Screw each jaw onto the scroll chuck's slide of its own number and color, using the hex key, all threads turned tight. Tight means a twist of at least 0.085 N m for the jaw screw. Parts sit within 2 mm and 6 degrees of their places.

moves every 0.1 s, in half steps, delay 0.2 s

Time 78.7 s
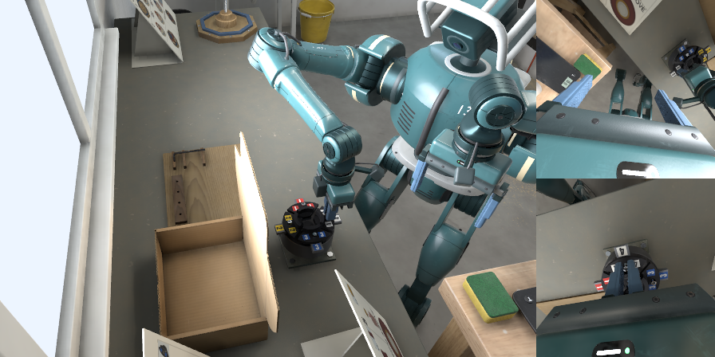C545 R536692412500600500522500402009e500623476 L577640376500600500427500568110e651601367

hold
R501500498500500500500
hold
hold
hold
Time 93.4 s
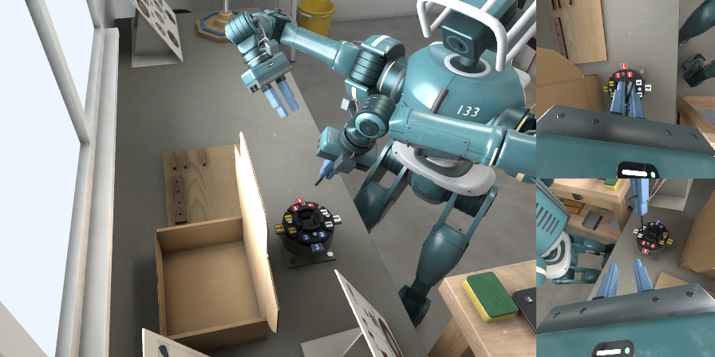C545 R512651456552570451432499427028e503643548 L530665419475594524596527497005e614610371

L470528504483424468500
R500500500 L478528502486426479500
L488522501492446489500
L496514500497466496500
L500506500500482500500
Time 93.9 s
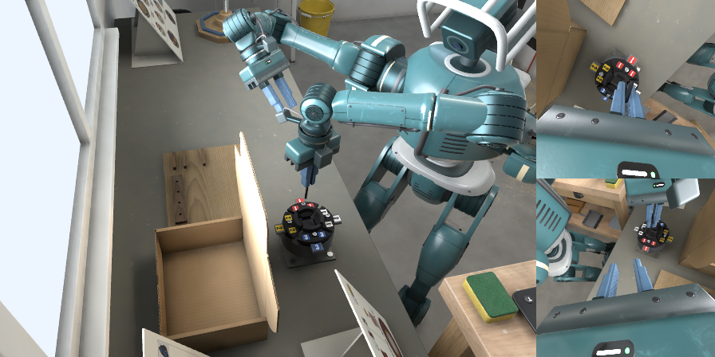C545 R512651457552570452432500427028e504644549 L522673420498600501583501556005e594608396

L502502501
hold
hold
L495512502
L493524505
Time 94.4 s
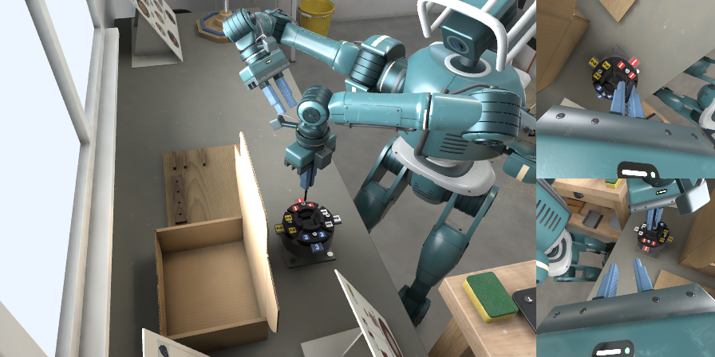C545 R512651457552570452432500427028e504644549 L522675420500600500573500569005e593608397

L494524506
L497516501
L500508500
hold
hold
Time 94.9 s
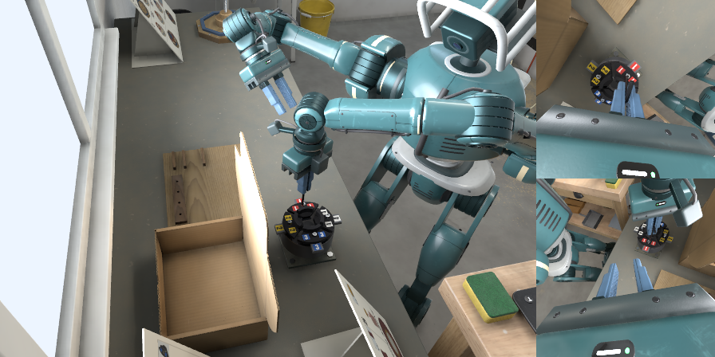C545 R512651457552570452432500427028e504644549 L520679421500600500573500569005e591610398

L500496500
L500494500
L501494503500506500500
L504498505500512500500
hold
L502504501
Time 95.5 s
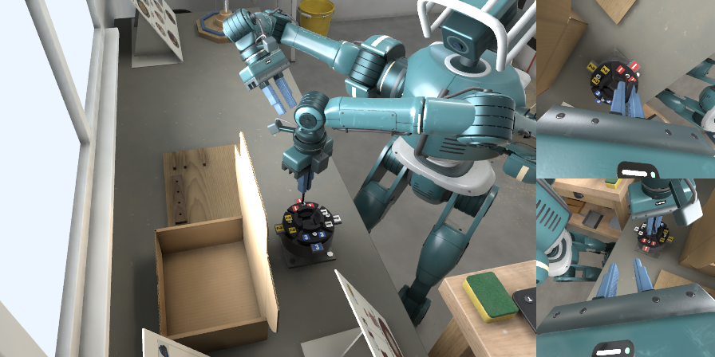C545 R512651457552570452432500427028e504644549 L521678421500600500574500567005e592610398

L500508500
L500512500500506500500
L499508502500536500500
L500506500500570500500
L500502500500592500500
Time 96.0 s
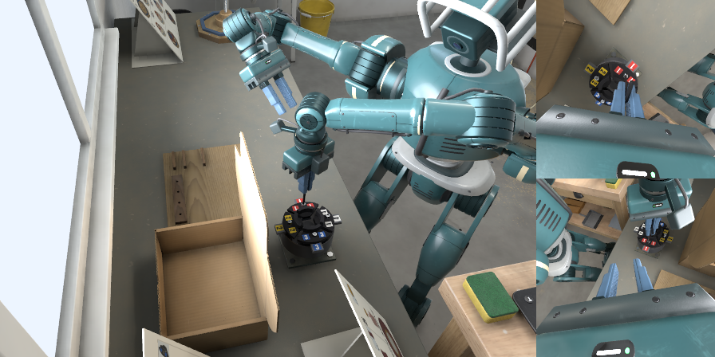C545 R512651457552570452432500427028e504644549 L521679422500600500577500564005e592610397

L500502500500602500500
L500502500500606500500
L500502500500608500500
L500502500500606500500
L500502500501608498500
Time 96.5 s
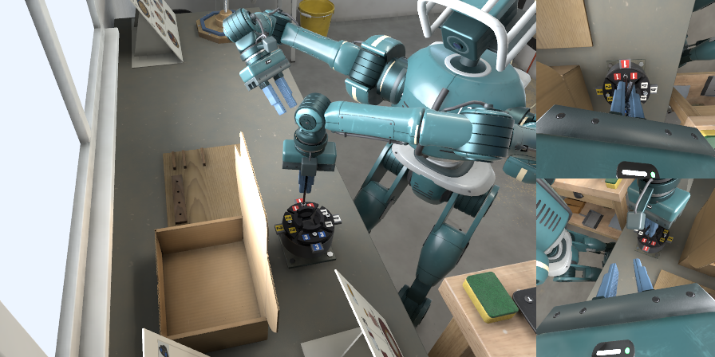C545 R512651457552570452432500427028e504644549 L521680422500600500599500483005e591615393

L500502500501608498500
L500502500500606500500
L500502500500606500500e499510493
L500502500500608500500
L500502500500608500500
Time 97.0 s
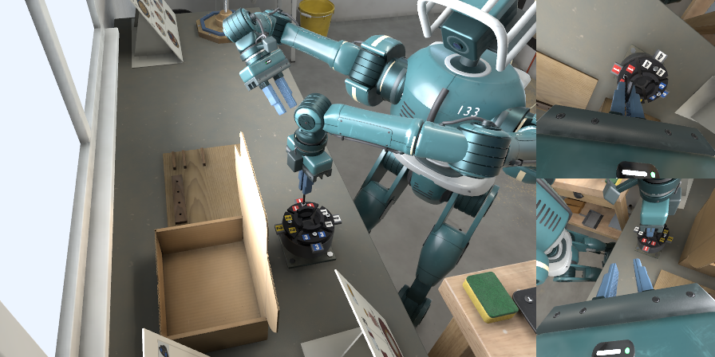C545 R512651457552570452432500427028e504644549 L521680422500600500547500412005e590621390

L500502500501608498500
L500502500501608498500
L500502500500608500500
L501502498500608500500
L501502498501608498500
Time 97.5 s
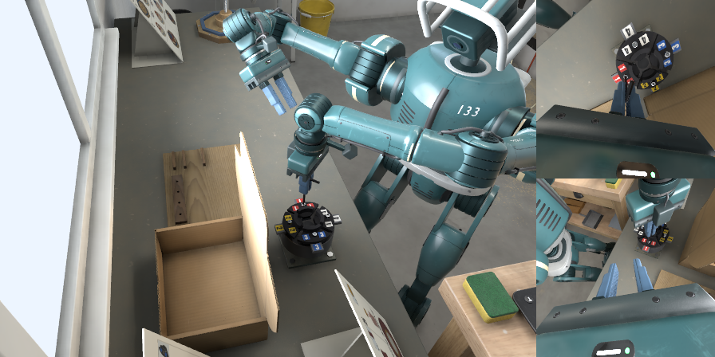C545 R512651457552570452432500427028e504644549 L521680422500600500449500414005e589625388

L501502498499608497500
L501502498498608499500
L501502498500608500500
L499502497501606498500
L498502499498606499500
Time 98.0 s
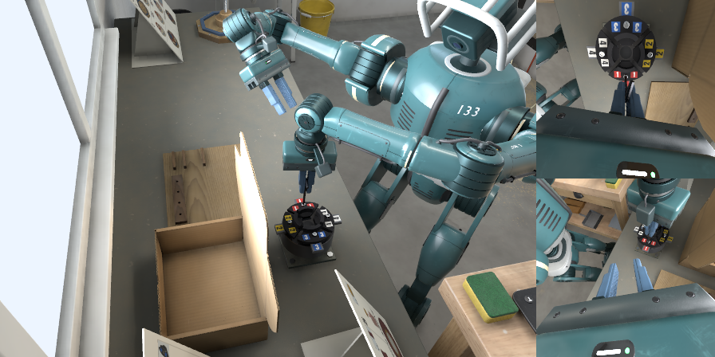C545 R512651457552570452432500427028e504644549 L521680422499600500401499510005e589629387

L498502499498606499500
L498502499498608499500
L499502497500602500500
L499502497499564502500
hold
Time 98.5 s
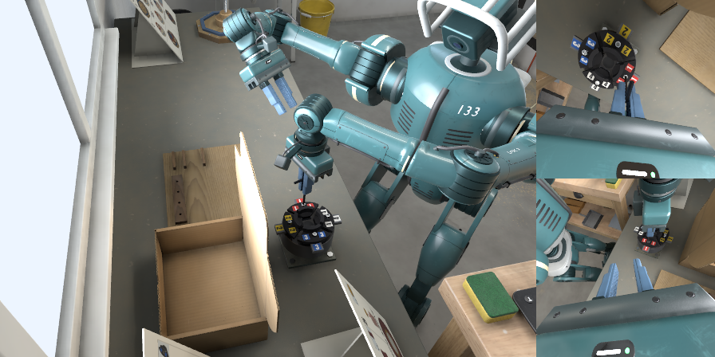C545 R512651457552570452432500427028e504644549 L521680422500600501447500585005e588632386

hold
L498502499498500499500
hold
hold
L501490498499494502500
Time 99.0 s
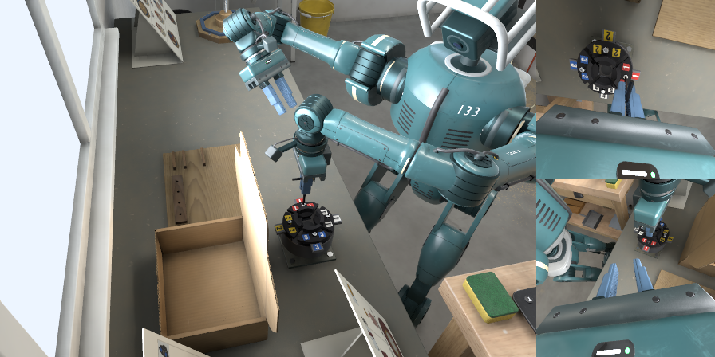C545 R512650457552570452432500427028e504644549 L521680422500600501484499599005e588633386

L501480498499486502500
L501482498500458500500
L499494502500430500500e502484505
L499500502500408500500
L500500500500398500500
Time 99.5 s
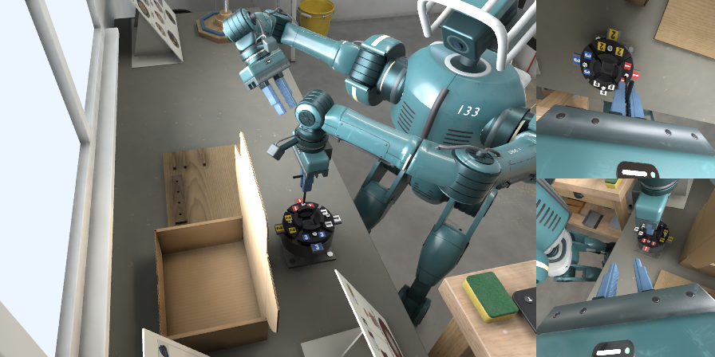C545 R512650457552570452432500427028e504644549 L521678422500600500469500595005e588631386

L500500500499394502500
L500498500499390502500
L502500501502390501500
L502500501502392501500
L500500500500392500500
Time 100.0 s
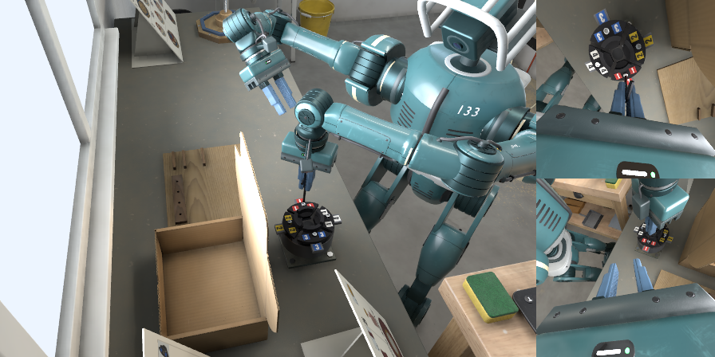C545 R512651457552570452432500427028e504644549 L521677422500600500408500539005e589628387

L499500502500392500500
L499500502499392502500
L500500500499390502500e505478507
L500500500500392500500
L500498500500392500500
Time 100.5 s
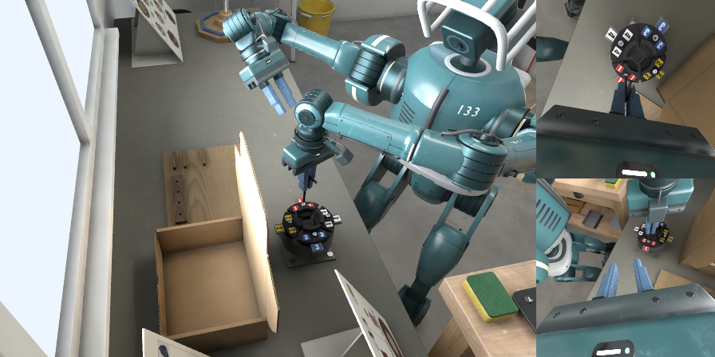C545 R512651457552570452432500427028e504644549 L521678422500600500426500433005e589625388

L500498500500392500500
L500500500500392500500
L500500500499390502500
L499500502499390502500
L500500500500390500500
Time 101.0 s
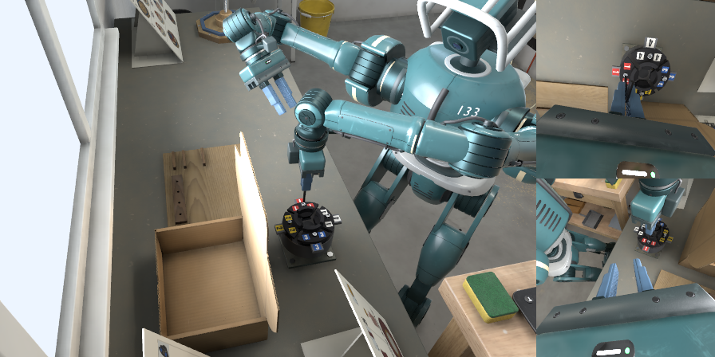C545 R512650457552570452432500427028e504644549 L521677422500600500518500402005e590620390

L500500500500392500500
L500500500500392500500
L500500500500392500500e505476516
L498498499500392500500
L498498499499392502500
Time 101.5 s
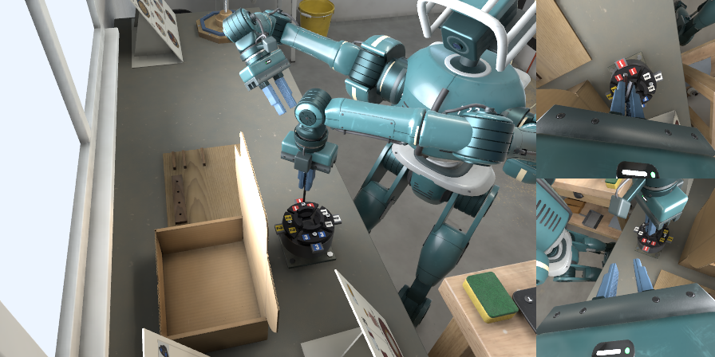C545 R512651457552570452432500427028e504644549 L521678422500600500594500466005e591615393

L500500500499390502500
L500500500500400500500
L500500500500436500500
hold
hold
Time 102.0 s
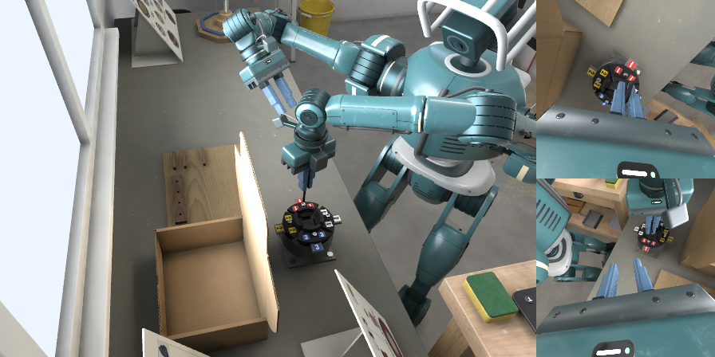C545 R512651457552570452432500427028e504644549 L521677422500600500579500562005e592610398

L501500498500500500500
hold
hold
L500506500
L500512500
L500514500
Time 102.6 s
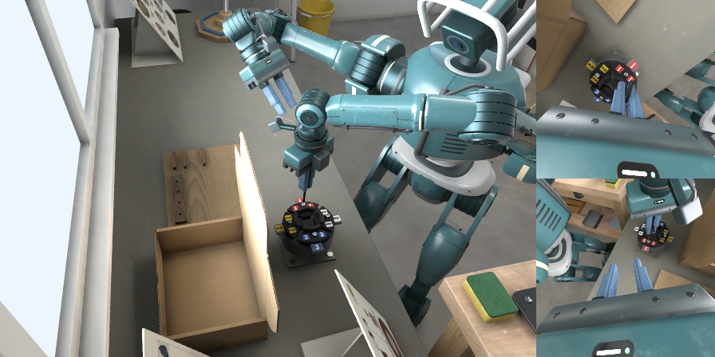C545 R512651457552570452432500427028e504644549 L521678422500600500572500569005e592609398

L500512500500506500500
L499506502500534500500
L500504500500568500500
L500500500500592500500
L500502500500604500500
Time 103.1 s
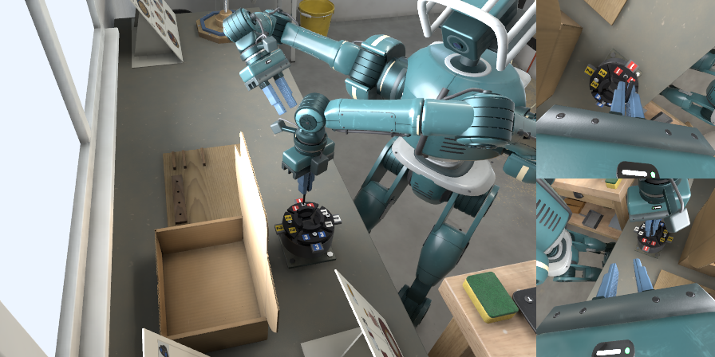C545 R512651457552570452432500427028e504644549 L521680422500600500579500561005e591611398

L499502502500608500500
L499502502501610498500
L499502502501610498500
L500500500502610501500
L500500500502610501500
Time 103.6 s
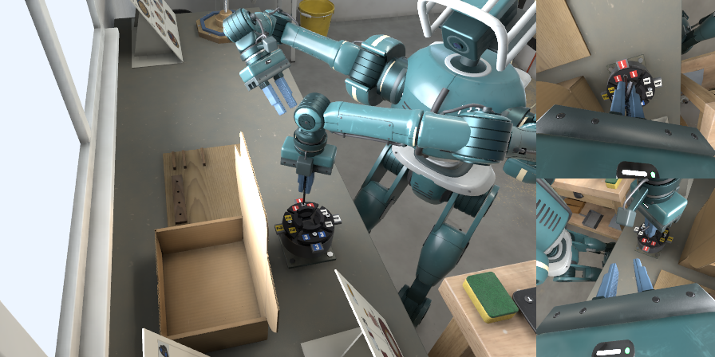C545 R512651457552570452432500427028e504644549 L521680422500600499592499460005e590616393

L499502502500610500500
L501502503500608500500
L501502503501610498500
L502502501501610498500e499512493
L502502501503610499500
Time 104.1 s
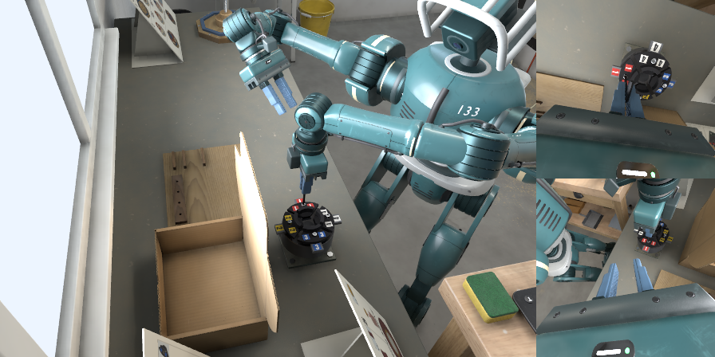C545 R512651457552570452432500427028e504644549 L521680422500600499522499402005e590621390

L502502501503610499500
L502502501501610498500
L502502501501610498500
L502502501501610498500
L502500501501610498500
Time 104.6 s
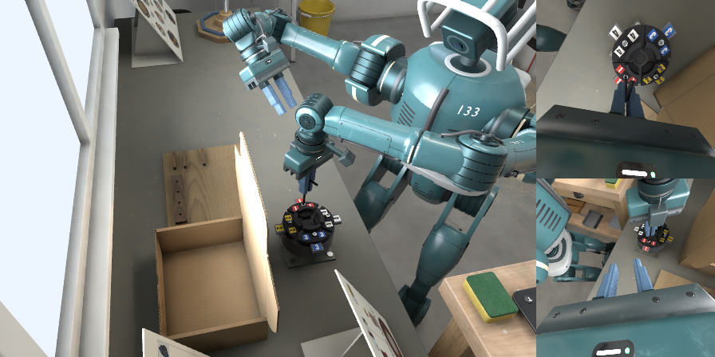C545 R512651457552570452432500427028e504644549 L521680422499600500427499432005e589625388

L500500500499610497500
L500500500499610497500
L501500498501610498500
L501500498501610498500
L500502500501610498500
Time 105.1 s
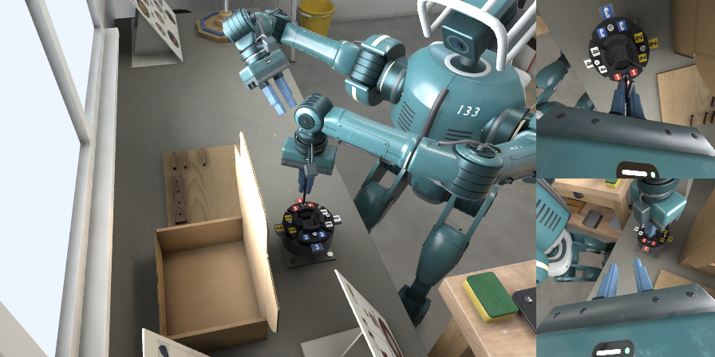C545 R511651457552570452432500427028e504644549 L521680422500600500408500539005e588629387

L500500500498610499500
L500500500498602499500
L501500498500564500500
hold
hold
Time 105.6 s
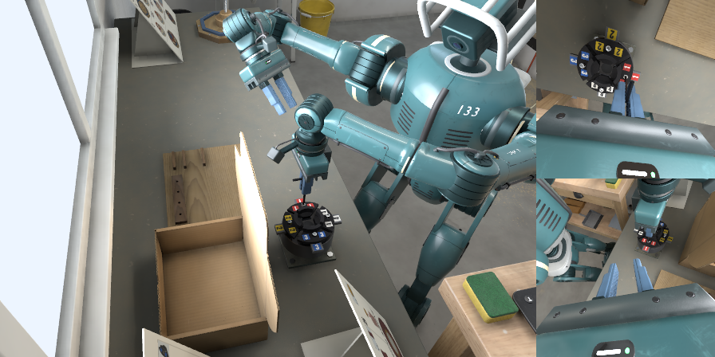C545 R512651457552570452432500427028e504644549 L521680422499600500481500598005e588633386

hold
L500490500498496499500
L500480500498486499500
L500484500498458499500
L502496501500430500500e503484504
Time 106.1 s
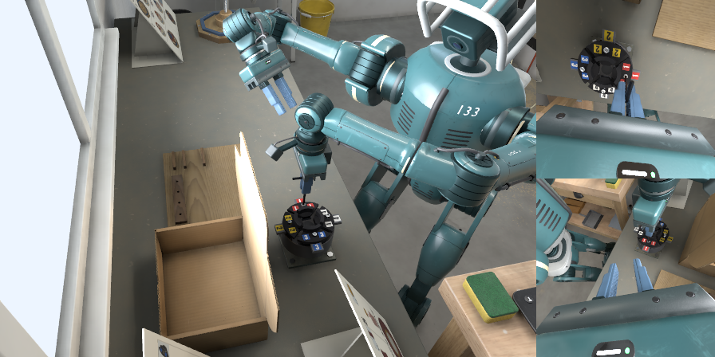C545 R511651457552570452432500427028e504644549 L521679422499600500482500598005e588633386

L500500500500410500500
L500498500502398501500
L501500503501394503500
L502500501499392502500
L502500501500392500500
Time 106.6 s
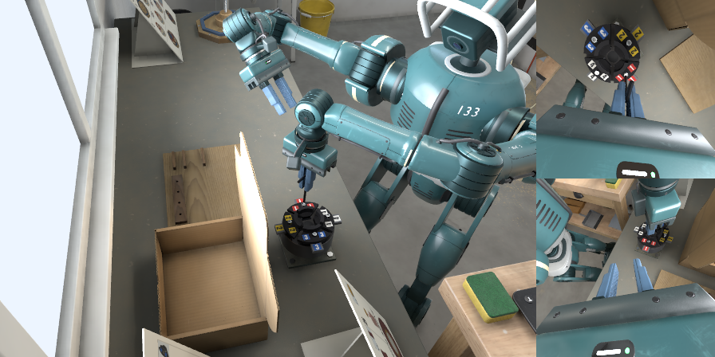C545 R512651457552570452432500427028e504644549 L522678422500600500418500557005e588629387

L499500502502390501500
L499500502502392501500
L500500500500392500500
L500500500500392500500
L499500502499390502500
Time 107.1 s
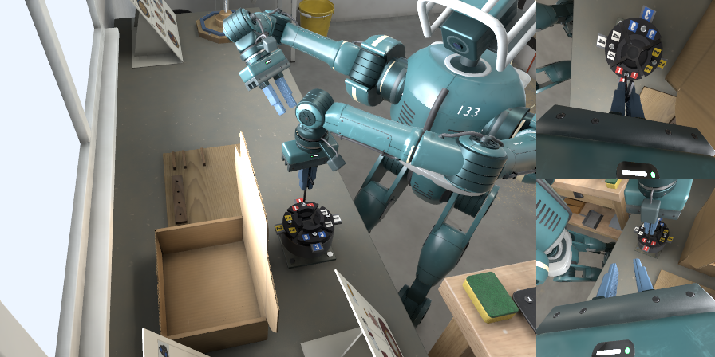C545 R512651457552570452432500427028e504644549 L522678422500600500409500460005e589626388

L498498499499392502500e505478507
L500500500500394500500
L500500500500392500500
L500500500500392500500
L498498499500392500500
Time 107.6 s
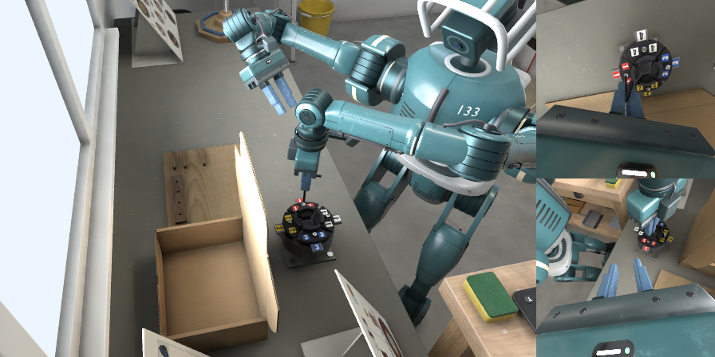C545 R512651457552570452432500427028e504644549 L522678422500600500488500401005e590621390

L498500499500392500500
L498500499499392502500
L500500500499392502500
L500498500500392500500e505476516
L500500500500392500500
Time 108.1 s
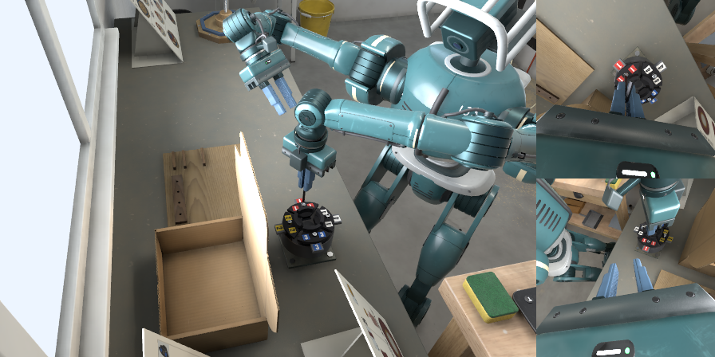C545 R512651457552570452432500427028e504644549 L521678422500600500579500439005e590617392

L500500500500392500500
L501500498500392500500
L501498498500392500500
L500498500500398500500
L500500500500438500500
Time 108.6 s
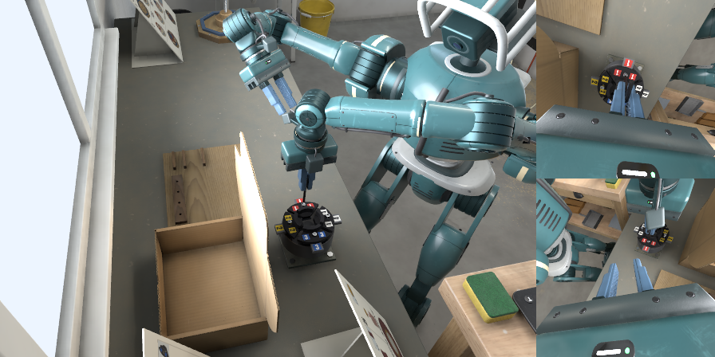C545 R512651457552570452432500427028e504644549 L521678422500600500593500537005e591612396

L500500500500480500500
hold
L500500500500500500500
hold
L500506500
L500512500
L500514500
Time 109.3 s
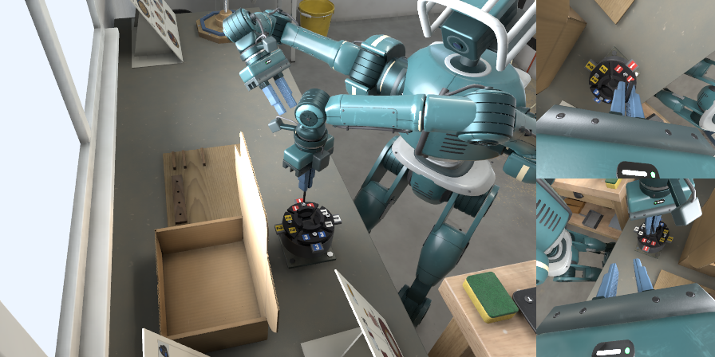C545 R512651457552570452432500427028e504644549 L521678422500600500573500569005e592609399

L500512500500506500500
L500508500500536500500
L500502500500570500500
L500500500500592500500
L500502500500604500500
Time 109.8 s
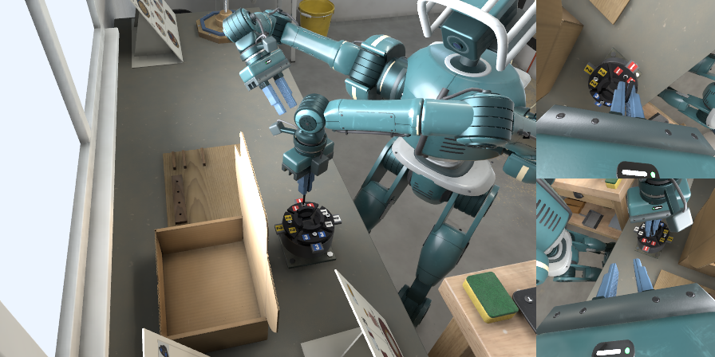C545 R512651457552570452432500427028e504644549 L521681422500600500580500560005e591611398

L499502502500608500500
L499500502500608500500
L499502502503610499500
L499502502503608499500
L501502503502608501500
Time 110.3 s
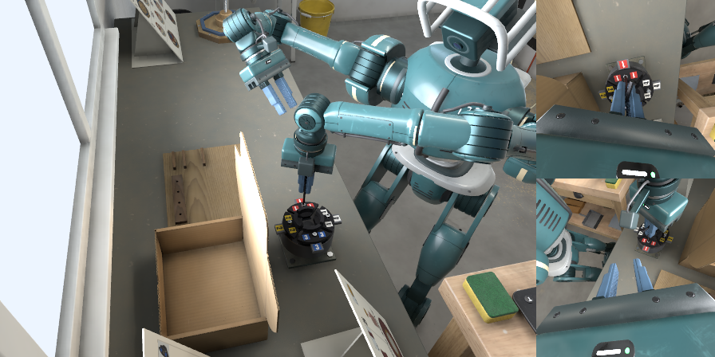C545 R512651457552570452432500427028e504644549 L521681422500600499595500468005e590616393

L501502503500610500500e500512491
L501502503501610498500
L501502503501610498500
L502502501503608499500
L502502501503608499500
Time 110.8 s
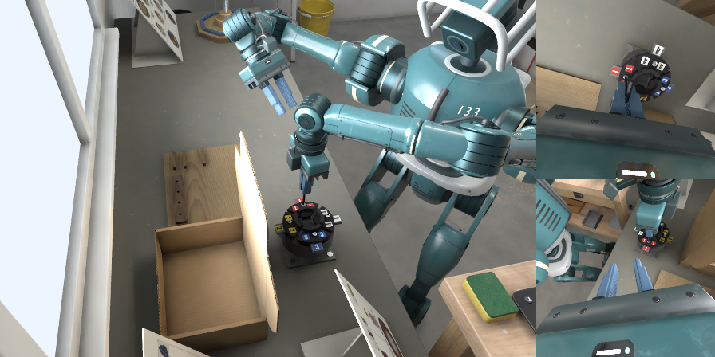C545 R512651457552570452432500427028e504644549 L521681422500600499521499402005e590621390

L502502501501608498500
L502502501501610498500
L502502501501610498500
L502502501501610498500
L502502501501608498500
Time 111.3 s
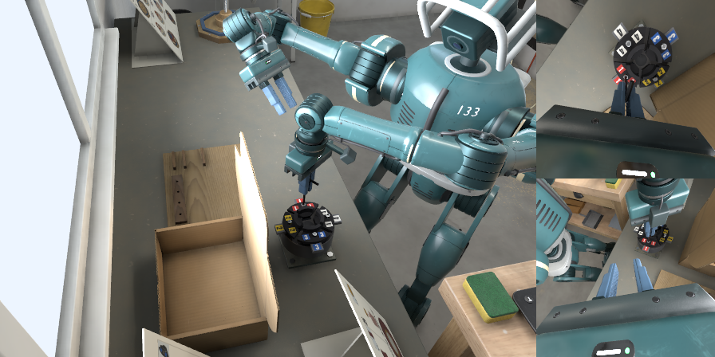C545 R511651457552570452432500427028e504644549 L521681422499600499434499425005e589625388

L502502501502610496500
L500502500502610496500
L500502500501610498500e498506499
L503502499500610500500
L501502498498610499500
